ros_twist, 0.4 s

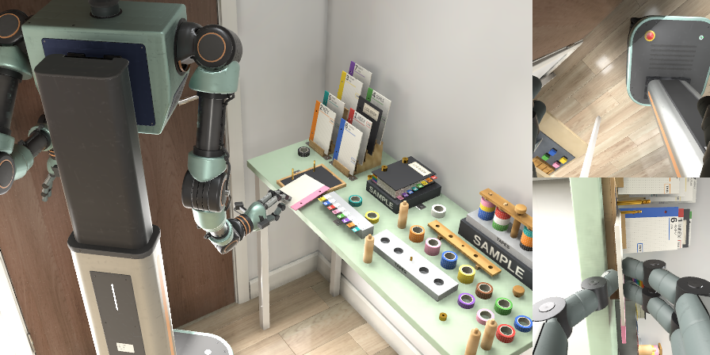R 283 -354 14, 80 -60 1, 0 0 100, 0, tips 0 -8 145, 12 8 146, -12 7 147. L 138 243 64, -1 1 -100, -2 -100 -1, 126, tips 0 75 145, 12 -74 147, -12 -74 147. Base. Camera -1242 -590 1206, 80 15 -58, 17 -98 -2

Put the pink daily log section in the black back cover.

right_twist: {linear: {x: -0.001, y: 0.000, z: 0.014}, angular: {x: 0.00, y: 0.00, z: 0.00}}
right_gripper: {position: 0.000}
right_thumb: {thumb_x: 0.000, thumb_y: 0.008, thumb_z: -0.004}
right_index: {index_x: 0.000, index_y: -0.005, index_z: -0.002}
right_middle: {middle_x: 0.000, middle_y: -0.008, middle_z: -0.001}
left_twist: {linear: {x: 0.000, y: 0.000, z: 0.000}, angular: {x: 0.00, y: 0.00, z: 0.00}}
left_gripper: {position: 0.126}
left_thumb: {thumb_x: 0.000, thumb_y: 0.000, thumb_z: 0.000}
left_index: {index_x: 0.000, index_y: 0.000, index_z: 0.000}
left_middle: {middle_x: 0.000, middle_y: 0.000, middle_z: 0.000}
cmd_vel: {linear: {x: 0.000, y: 0.000}, angular: {z: 0.000}}
